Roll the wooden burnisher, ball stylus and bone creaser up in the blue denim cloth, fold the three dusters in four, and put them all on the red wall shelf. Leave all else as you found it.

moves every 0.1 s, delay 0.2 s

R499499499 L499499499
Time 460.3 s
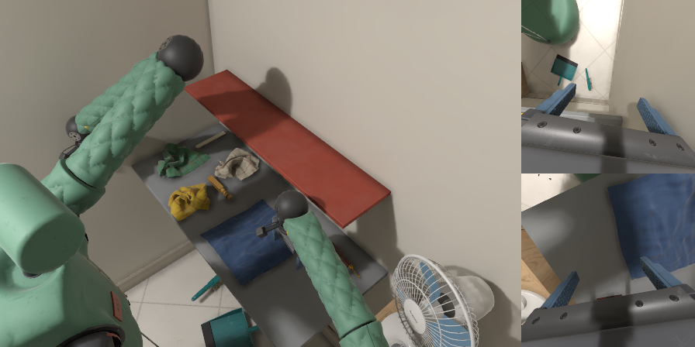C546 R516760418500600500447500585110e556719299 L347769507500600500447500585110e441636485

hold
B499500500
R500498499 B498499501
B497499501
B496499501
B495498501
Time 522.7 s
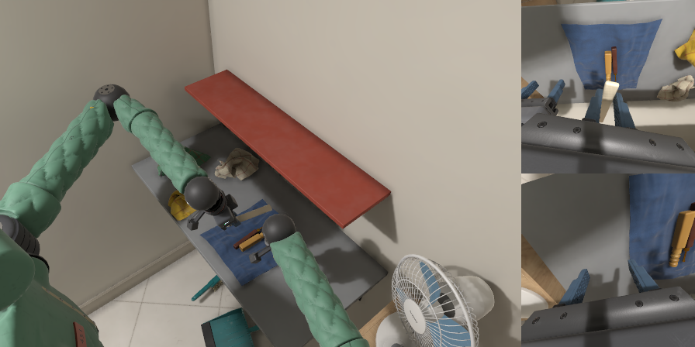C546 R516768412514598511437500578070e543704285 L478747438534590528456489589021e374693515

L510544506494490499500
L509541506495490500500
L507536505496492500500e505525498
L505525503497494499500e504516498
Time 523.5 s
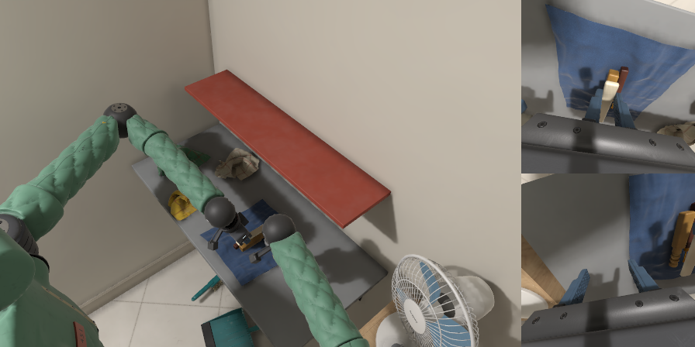C546 R516768412514598511437500578070e543704285 L483776442529593523438500578021e376711514

hold
L500499500
L500501500
L499505501
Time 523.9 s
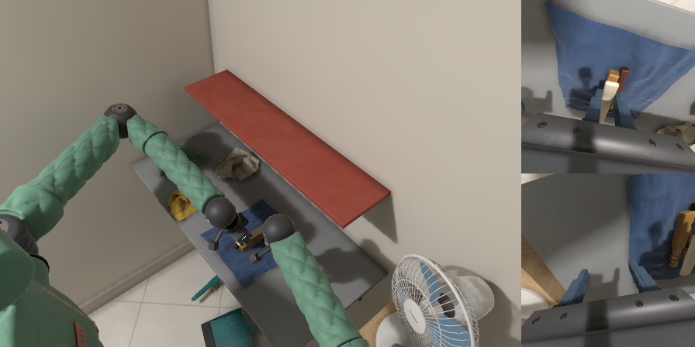C546 R516768412514598511437500578070e543704285 L484776442529593523437500578021e377712514

L499507502
L500508503
L500508503
L500506502
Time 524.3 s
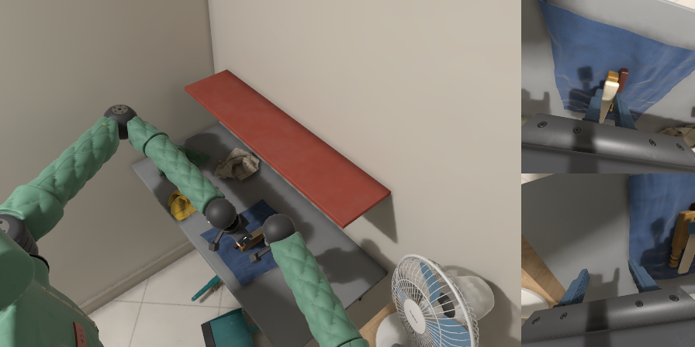C546 R516768412514598511437500578070e543704285 L484779443529593523437500578021e376713514

L500503501
hold
hold
hold
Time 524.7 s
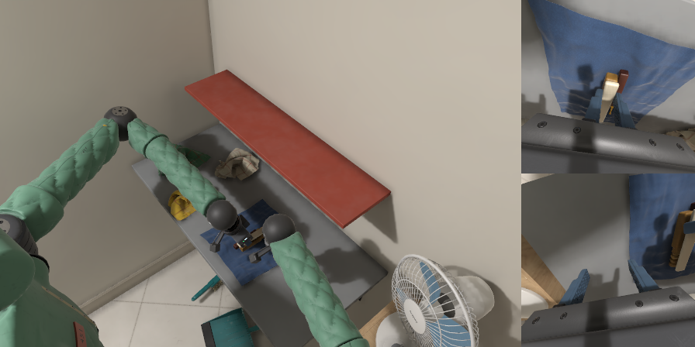C546 R516768412514598511437500578070e543704285 L484781444529593524437500578021e376715514

L499499499
L499501499
L499503499
L499503500
L500503500
L500503499
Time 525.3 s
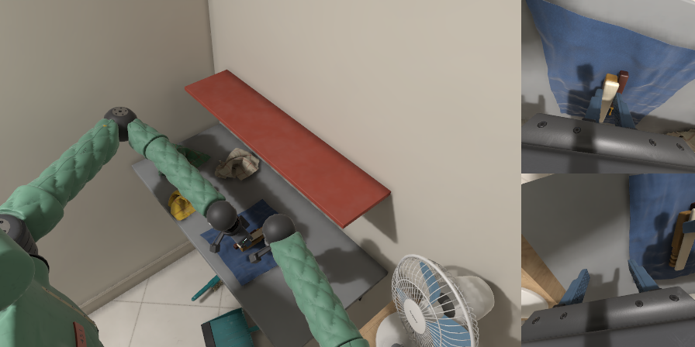C546 R516768412514598511437500578070e543704285 L484782444529593523437500578021e376715514

L499504499
L499498499
hold
hold
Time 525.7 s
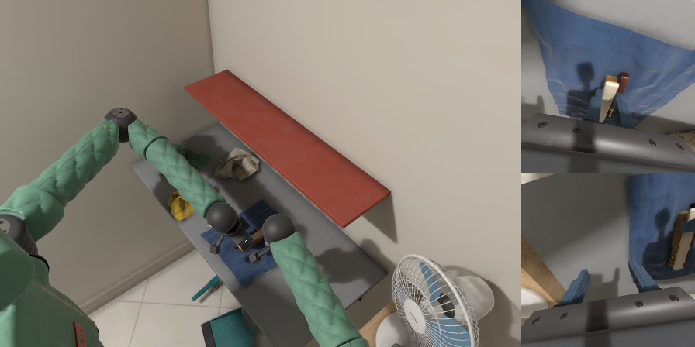C546 R516768412514598511437500578070e543704285 L484784444530592524437500577021e376716514

hold
hold
hold
L499499499500500500510
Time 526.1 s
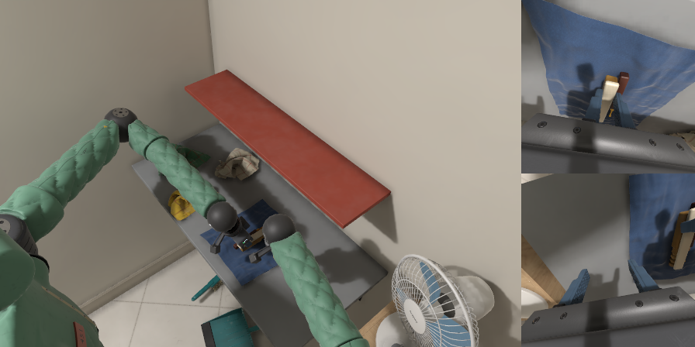C546 R516768412514598511437500578070e543704285 L484783444529593524437500578021e376716514

hold
hold
L499498499
hold
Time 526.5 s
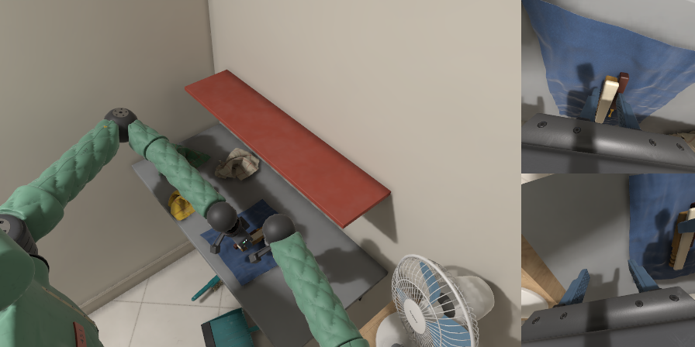C546 R516768412514598511437500578070e543704285 L484783444529593524437500578031e376716514

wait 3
L499497500
L499493500500500500503
L498487499500501500500
L497481499500502500507
L493475499501504501500
L489471500502506503507
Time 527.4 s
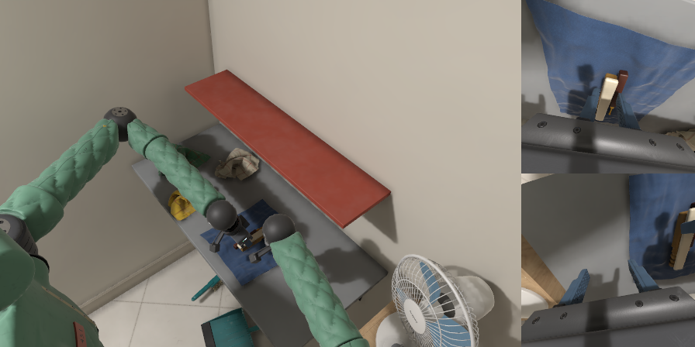C546 R516768412514598511437500578070e543704285 L484781444529593523437500578034e375715515

L486470500502509504500e494481502
L486473500501510504500e492482502
L489479500501508503500
L494487499501504502500
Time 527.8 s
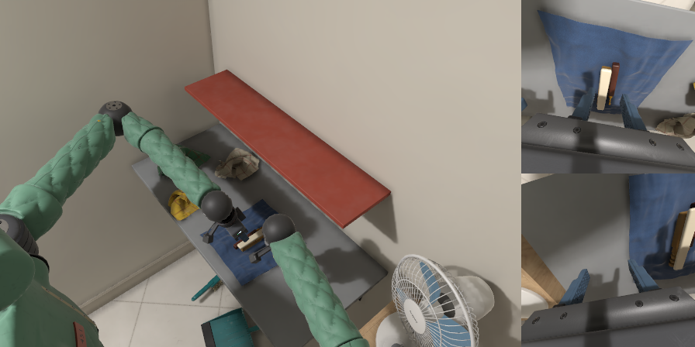C546 R516768412514598511437500578070e543704285 L480770444528593523444497583045e372709516

L496495499
hold
hold
hold
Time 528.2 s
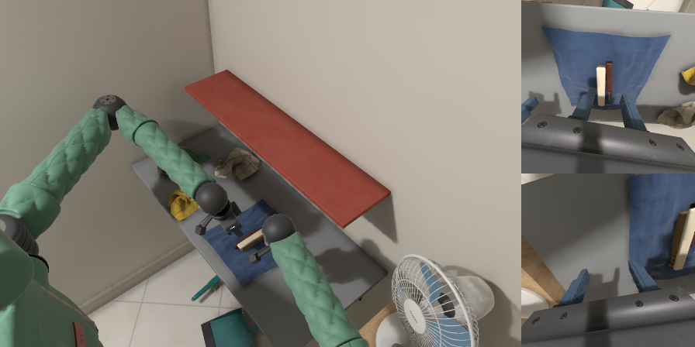C546 R516768412514598511437500578070e543704285 L477765444527594521451494587045e370704516

hold
R498498501 L498499501 B500498500
R496499503 L497499502 B501496500
R496499503 L496499503 B501494500
hold
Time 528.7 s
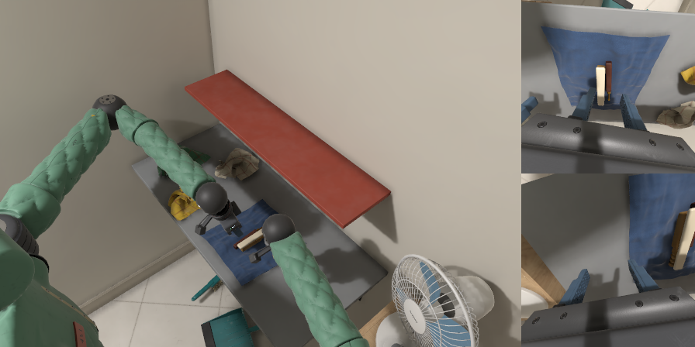C546 R516768412514598511437500578070e544704285 L477765444527594521451494587045e369704516

hold
hold
R498498500
hold
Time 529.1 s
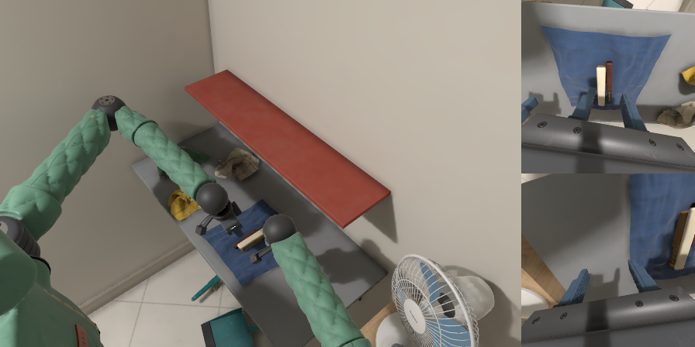C546 R516768412514598511437500578070e545704285 L477765444526594522451494587045e369705516

hold
hold
hold
hold
hold
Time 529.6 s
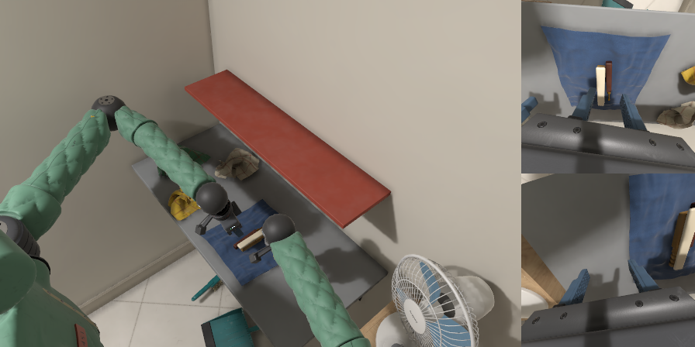C546 R516768412514598511437500578070e545704285 L477765444526594522451494587045e369705516

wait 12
R499498498500502500500
R498498497500504500500
R497498496500508501500
R495497494500512501497
R494496492500516501500
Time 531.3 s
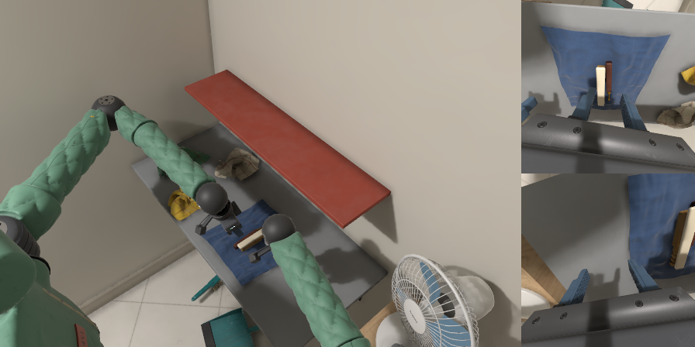C546 R516768411514598511439500579070e545704285 L477765444526594522451494587045e369705516

R494496491500518502500
R494497491500518502500
R494497491499518502497
R493496491499519502500
